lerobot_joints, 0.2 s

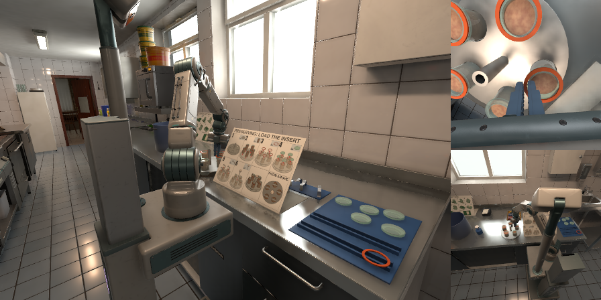R joints -54 30 -21 102 23 52 -18, 438 335 107, -8 11 -99, 62 -78 -14, 6. Torso joints 564. Base. Camera -233 -610 429, 59 76 -25, 79 -62 -3
{"j1.pos": -53.7, "j2.pos": 30.0, "j3.pos": -20.5, "j4.pos": 102.5, "j5.pos": 23.3, "j6.pos": 51.8, "j7.pos": -17.7, "grip.pos": 5, "t1.pos": 563.6, "forward.pos": 0.0, "left.pos": 0.0, "turn_left.pos": 0.0}

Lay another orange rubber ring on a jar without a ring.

{"j1.pos": -53.7, "j2.pos": 30.0, "j3.pos": -20.5, "j4.pos": 102.5, "j5.pos": 23.3, "j6.pos": 51.8, "j7.pos": -17.7, "grip.pos": 5, "t1.pos": 563.6, "forward.pos": 0.0, "left.pos": 0.1, "turn_left.pos": 0.0}
